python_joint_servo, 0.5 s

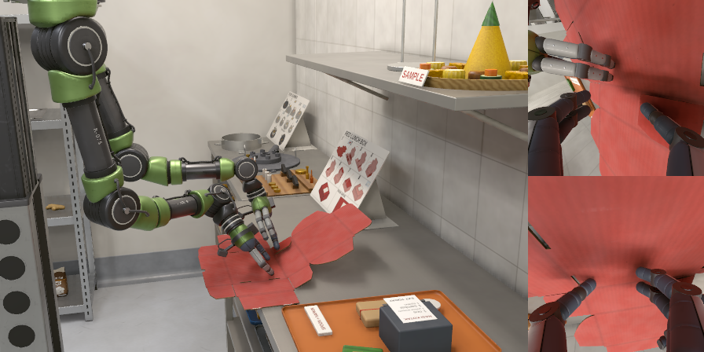R joints -37 4 80 -48 -84 -35, 533 -34 883, 57 8 -81, -3 100 8, 55, tips 0 -36 145, 12 35 146, -12 35 146. L joints -6 10 79 10 -69 -100, 573 50 922, 10 -77 -63, 41 61 -68, 69, tips 0 43 146, 12 -43 147, -12 -43 147. Torso joints 773. Base. Camera 195 -1541 1571, 21 94 -27, 97 -23 -3
right.servo_j([-0.638, 0.073, 1.391, -0.830, -1.475, -0.618])
right.gripper.move(0.055)
right.move_thumb(0.000, -0.036, 0.145)
right.move_index(0.012, 0.035, 0.146)
right.move_middle(-0.012, 0.035, 0.146)
left.servo_j([-0.097, 0.175, 1.386, 0.173, -1.201, -1.737])
left.gripper.move(0.069)
left.move_thumb(0.000, 0.043, 0.146)
left.move_index(0.012, -0.043, 0.147)
left.move_middle(-0.012, -0.043, 0.147)
torso.move(0.773)
base.move(0.000, 0.000, 0.000)

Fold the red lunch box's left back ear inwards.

right.servo_j([-0.639, 0.081, 1.363, -0.832, -1.470, -0.605])
right.gripper.move(0.058)
right.move_thumb(0.000, -0.037, 0.146)
right.move_index(0.012, 0.041, 0.148)
left.servo_j([-0.025, 0.122, 1.537, 0.194, -1.311, -1.793])
left.gripper.move(0.071)
left.move_thumb(0.000, 0.045, 0.146)
